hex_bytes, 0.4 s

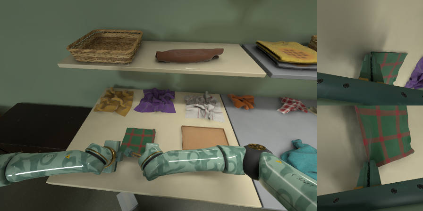R -43 558 223, -14 88 45, 8 -44 90, 3. L -180 561 236, 4 89 45, 8 -45 89, 2. Base. Head 6 46. Camera 1406, 0 72 70, 100 0 0

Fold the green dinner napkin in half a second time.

7FE7807FB7DB7EE7F3FA08057847F17E47FE800F83800800800800800
